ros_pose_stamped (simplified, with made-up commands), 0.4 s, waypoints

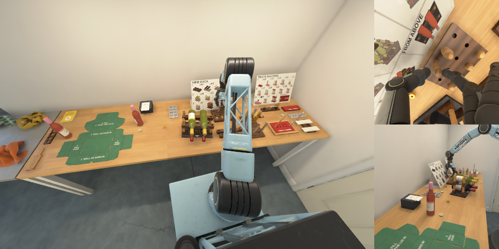R 810 -330 92, -6 -3 -100, -91 -42 7, 25, tips 0 -27 175, 30 122 159, 0 22 176, -30 122 159. Base. Camera 14 186 922, 61 -14 -78, -23 -97 0
pose: {position: {x: 0.8105, y: -0.3300, z: 0.0917}, orientation: {x: 0.841, y: -0.539, z: -0.018, w: 0.029}}
gripper: {position: 0.0254}
thumb: {thumb_x: 0.0000, thumb_y: -0.0266, thumb_z: 0.1748}
index: {index_x: 0.0303, index_y: 0.1222, index_z: 0.1592}
middle: {middle_x: 0.0000, middle_y: 0.0222, middle_z: 0.1764}
ring: {ring_x: -0.0303, ring_y: 0.1224, ring_z: 0.1592}
base: {forward: 0.0000, left: 0.0000, turn_left: 0.000}

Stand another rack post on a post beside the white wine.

pose: {position: {x: 0.8086, y: -0.3310, z: 0.0617}, orientation: {x: 0.841, y: -0.540, z: -0.017, w: 0.028}}
gripper: {position: 0.0308}
thumb: {thumb_x: 0.0000, thumb_y: -0.0286, thumb_z: 0.1758}
index: {index_x: 0.0303, index_y: 0.1241, index_z: 0.1570}
middle: {middle_x: 0.0000, middle_y: 0.0264, middle_z: 0.1783}
ring: {ring_x: -0.0303, ring_y: 0.1249, ring_z: 0.1567}
